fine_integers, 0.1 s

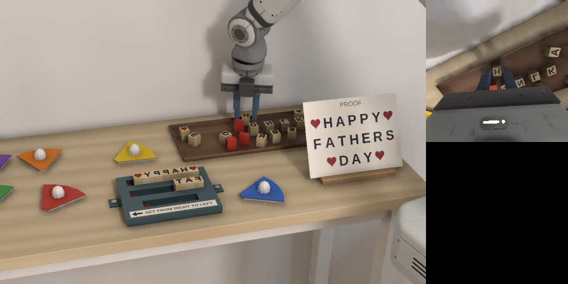R 672 169 33, 15 -9 -98, -54 -84 0, 28. Base. Camera -492 886 743, 76 -41 -50, -47 -88 1
67218,16937,3273,29595,-8662,2634,2767,0,0,0

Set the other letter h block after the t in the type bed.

67284,16912,2970,29598,-8667,2641,2767,-18,0,3
